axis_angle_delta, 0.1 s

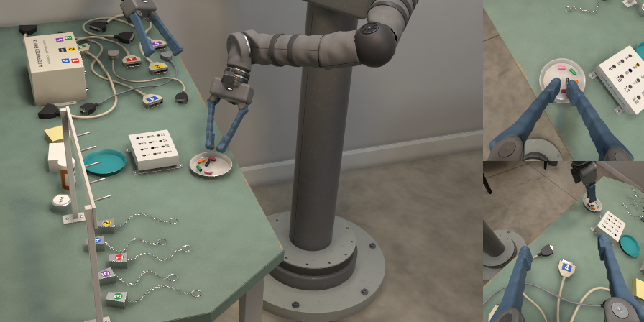R 453 -241 147, 14 77 -62, 92 13 38, 124. L 603 66 50, 63 16 -76, 26 -97 0, 12. Camera 1866 1102 1128, -66 -50 -57, -62 79 3

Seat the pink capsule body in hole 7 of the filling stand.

right position: 0.0 0.0 0.0
left position: 0.1 0.1 0.4; rotation: -0.54 0.28 0.79 4.4
